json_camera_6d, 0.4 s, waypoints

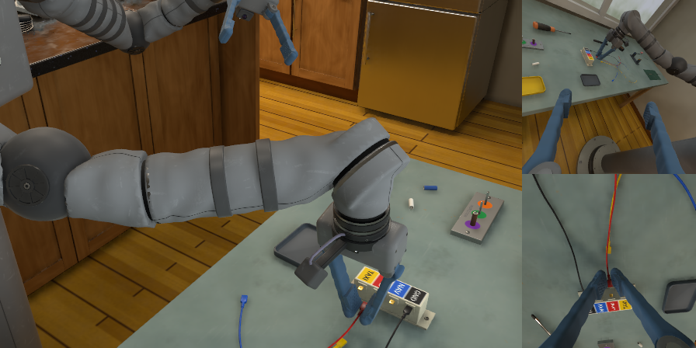R 134 181 727, 11 77 63, -82 -29 50, 7. L -3 -238 998, 11 84 -53, -86 -19 -47, 124. Camera 571, 0 -86 -52
{"right": {"position": [0.134, 0.181, 0.727], "rotation": [-0.567, 0.569, -0.596, -0.816, -0.289, 0.500], "gripper": 0.007}, "left": {"position": [-0.003, -0.238, 0.998], "rotation": [0.496, -0.505, -0.706, -0.862, -0.188, -0.471], "gripper": 0.124}}

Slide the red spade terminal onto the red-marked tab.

{"right": {"position": [0.143, 0.180, 0.737], "rotation": [-0.563, 0.578, -0.591, -0.816, -0.276, 0.507], "gripper": 0.007}, "left": {"position": [-0.003, -0.238, 0.998], "rotation": [0.496, -0.506, -0.705, -0.862, -0.188, -0.471], "gripper": 0.124}}
